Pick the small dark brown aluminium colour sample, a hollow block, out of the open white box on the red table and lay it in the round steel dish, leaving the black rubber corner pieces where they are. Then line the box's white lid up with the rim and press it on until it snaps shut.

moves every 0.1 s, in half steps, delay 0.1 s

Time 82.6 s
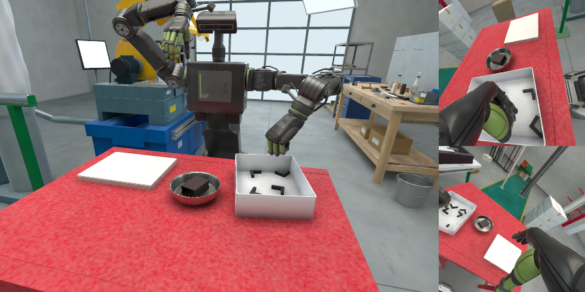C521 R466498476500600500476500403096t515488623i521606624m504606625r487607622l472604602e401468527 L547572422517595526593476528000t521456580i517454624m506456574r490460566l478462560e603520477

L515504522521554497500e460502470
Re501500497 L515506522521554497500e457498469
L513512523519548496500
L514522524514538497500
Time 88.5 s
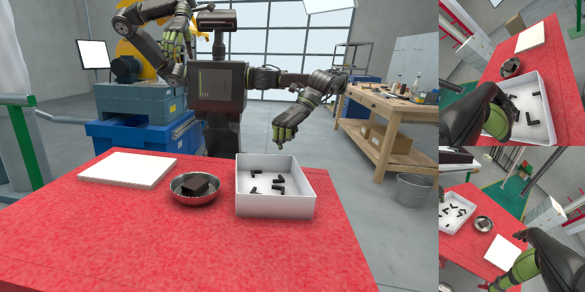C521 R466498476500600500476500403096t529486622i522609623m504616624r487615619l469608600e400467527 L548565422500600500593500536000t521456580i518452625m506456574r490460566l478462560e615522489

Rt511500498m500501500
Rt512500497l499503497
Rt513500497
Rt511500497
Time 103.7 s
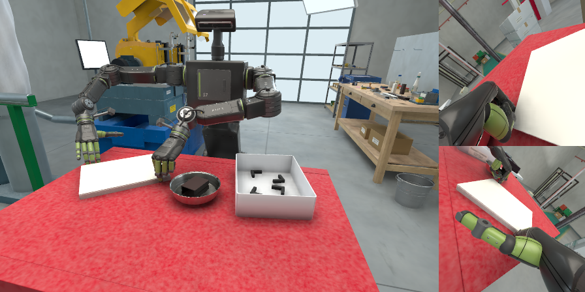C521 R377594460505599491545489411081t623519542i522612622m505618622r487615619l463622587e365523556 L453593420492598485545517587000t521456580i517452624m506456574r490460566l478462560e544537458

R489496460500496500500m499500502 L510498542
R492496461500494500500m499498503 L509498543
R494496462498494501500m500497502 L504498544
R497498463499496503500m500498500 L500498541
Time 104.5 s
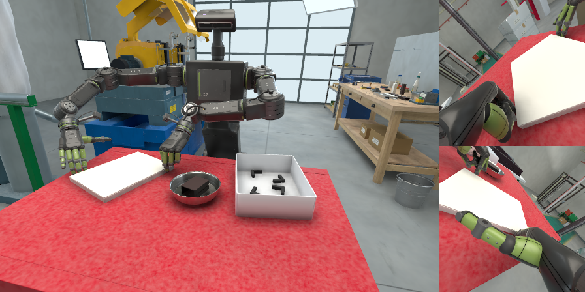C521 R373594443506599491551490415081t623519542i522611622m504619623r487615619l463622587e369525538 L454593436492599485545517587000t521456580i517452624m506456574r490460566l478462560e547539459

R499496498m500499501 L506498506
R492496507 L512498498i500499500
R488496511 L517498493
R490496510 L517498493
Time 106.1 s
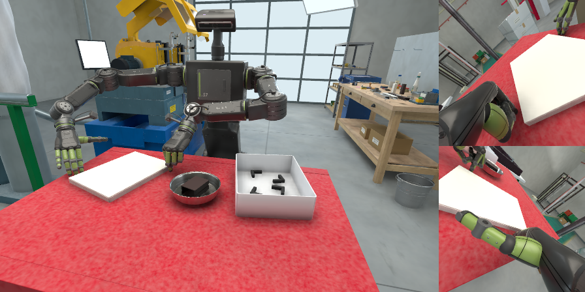C521 R370594443506599491551490415081t623519542i522610622m505619623r487615619l463622587e369526537 L457593437492599485545517587000t521456580i518454624m506456574r490460566l478462560e549539459

R514466520500494500500 L500466496
R522468538500490500500 L495462487504500500500
R529476555500486500500 L486466471512500500500i500498501
R535486565500484500500 L478472457516502500500
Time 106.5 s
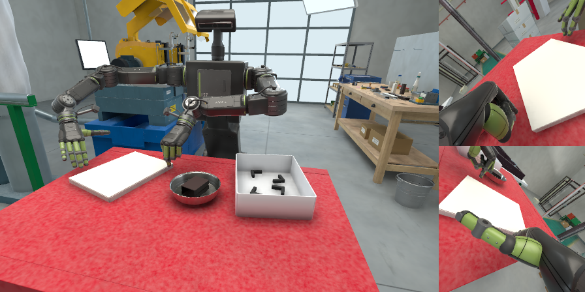C521 R373588449506599491556489418081t623519542i522610622m505619623r487615619l463622587e368523542 L455587434492599487546515588000t521456580i518454624m506456574r490460566l478462560e548535458

R537492569500482500500 L474476450519502501500
R538494566500482500500 L475478452519502501500
R532494556500484500500 L480482461514502501500e469484502
R523494540502490499500 L489486472510502501500
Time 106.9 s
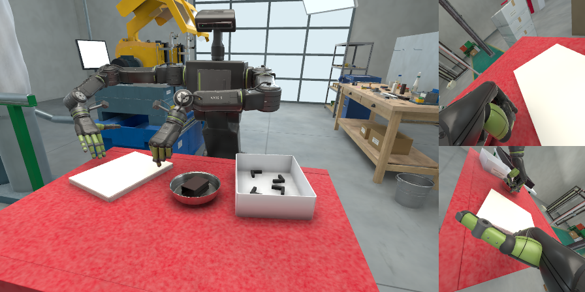C521 R381587463506599492566490426081t623519542i522610622m505619623r487615619l463622587e366522555 L449582424493600501547502588000t521456580i518452624m506456574r490460566l478462560e543532458

R514496520502494499500 L497492486
hold
hold
R504496502
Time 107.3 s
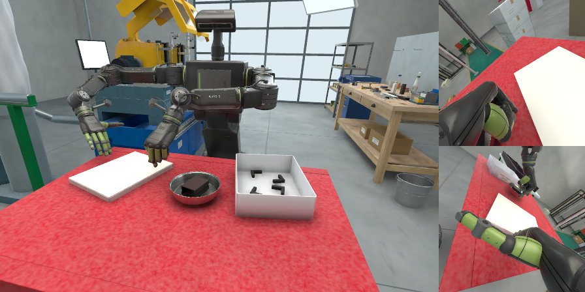C521 R383586466507599492569490428081t623519542i522610622m505619623r487615619l463622587e365523558 L448581422493600505547500588000t521456580i518452624m506456574r490460566l478462560e540530458

Re501494497
hold
hold
hold
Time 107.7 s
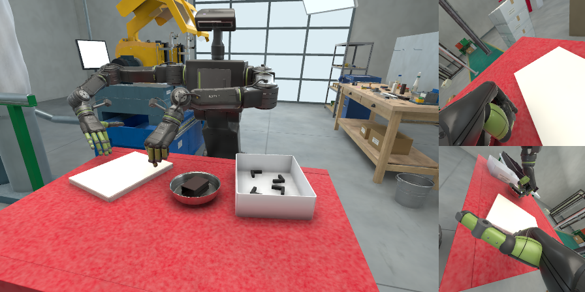C521 R383586466507599493569490428081t623519542i522610622m505619623r487615619l463622587e365522558 L448581422492600504547500588000t521456580i518452624m506456574r490460566l478462560e540530458

hold
Lt500500502i499497501m500500501
Lt499501515i499482504m500499511
Lt497517537i501466504m499491532
Lt495545540i503454500m499462546
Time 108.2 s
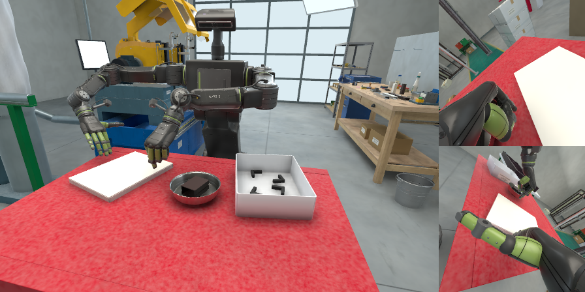C521 R383586466507599493569490428081t623519542i522610622m505619623r487615619l463622587e365522558 L448581422493600504547500588000t521456591i517442627m506457582r490460566l478462560e540530458

Lt496551525i506462497m501441536l501499500
Lt497537506i505477496m501457517
Lt499517498i504486496m501476501
Lt500507498m500489499
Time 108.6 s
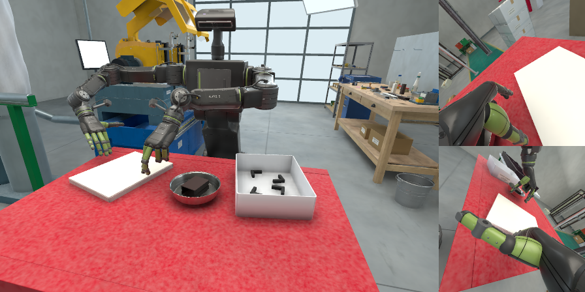C521 R383586466507599493569490428081t623519542i522610622m505619623r487615619l463622587e365522558 L448581422493600504547500588091t515508624i522402627m506402626r490460566l479461560e540530458

Lt500503499
hold
hold
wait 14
R503500501e500514500 L503500501
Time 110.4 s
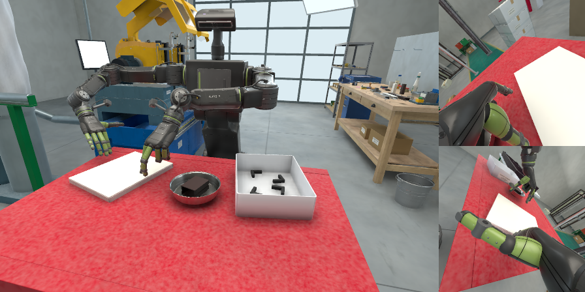C521 R383586466507599493569490428081t623519542i522610622m505619623r487615619l463622587e365522558 L448581422493600504547500588096t515512623i523398626m506394625r490460566l479461560e540530458

R501512502 L503520501
R501526502499502498500 L502540503502498499500
R503528501 L501542502
R503528501 L503540501500500500500
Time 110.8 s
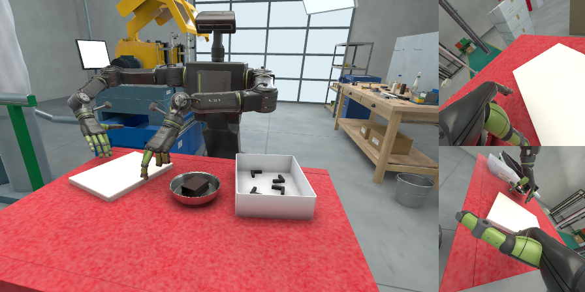C521 R383589466507599492568489428081t623519542i522610622m505619623r487615619l463622587e365525558 L448586422493600505547499588096t515512623i523398626m506394625r490460566l479461560e539533458

R501514502 L503522501
L504506502
R502498503
hold
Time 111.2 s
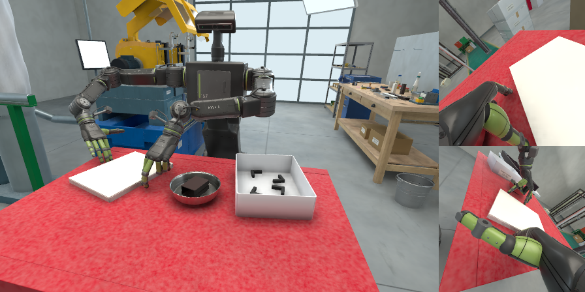C521 R382594466508599492568489428081t623519542i522610622m505619623r487615619l463622587e365525558 L448592422493600505547499588096t515512623i523398626m506394625r490460566l479461560e539537459

hold
R503496501
R503498501 L503498501
R503502501 L503502501
R503504501 L503506501
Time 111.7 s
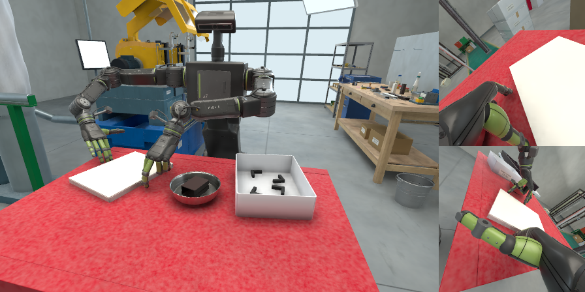C521 R383594466508599492568489428081t623519542i522610622m505619623r487615619l463622587e365526558 L448592422493600505547499588096t515512623i523398626m506394625r490460566l479461560e539537459

R504506502 L502506503
R504506502 L502506503
R503496501m499500500 L503498501
Ri500503499m499499501 L503494501
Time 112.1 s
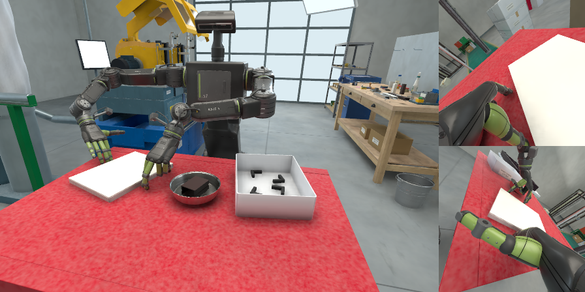C521 R383595466508599491568488428081t623519542i522611622m504619623r487615619l463622587e365526557 L448594422493600505547499588096t515512623i523398626m506394625r490460566l479461560e539538459

Ri500505498
R504498502i500501499
hold
R502498503m501500500
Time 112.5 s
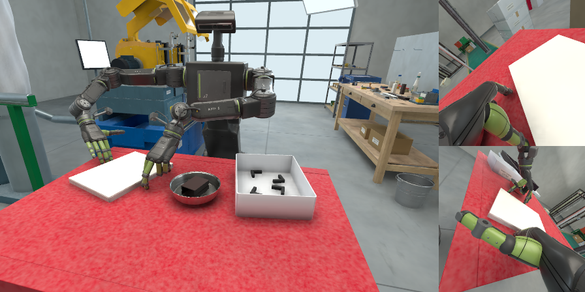C521 R383595466508599492568489428081t623519542i521611622m503618624r487615619l463622587e365526557 L448593422493600505547499588096t515512623i523398626m506394625r490460566l479461560e539538459

Ri500502499m502499499
Ri501505498
L503500501
Ri501505498m499501501 L503502501
Ri500501500m499501501 L503506501
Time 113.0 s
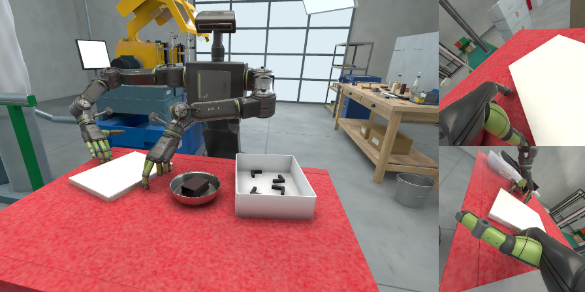C521 R383595466508599492568489428081t623519542i522613621m505618623r487615619l463622587e365526557 L448593422493600505547499588096t515512623i523398626m506394625r490460566l479461560e539538459

Ri500499501m498500501 L502508503
L504498502
Ri499498501 Lm501500501
Rm499499500
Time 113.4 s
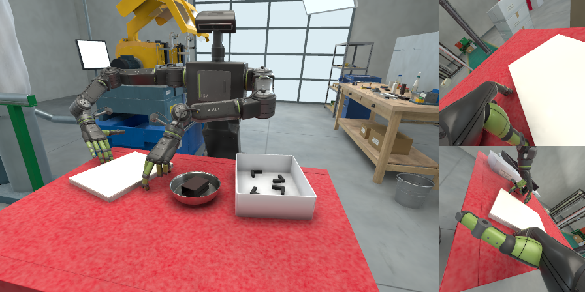C521 R383595466508599492568489428082t623519542i522612622m504619624r487615619l463622587e365526557 L448594422493600504547500588096t515512623i523398626m506393625r490460566l479461560e539538459

Rm500499500 L501498502
hold
Rm501499500
Rm502499500 Lm500501500
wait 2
R504494502 L500498504
R504492502m499500501 L499496505m500501500
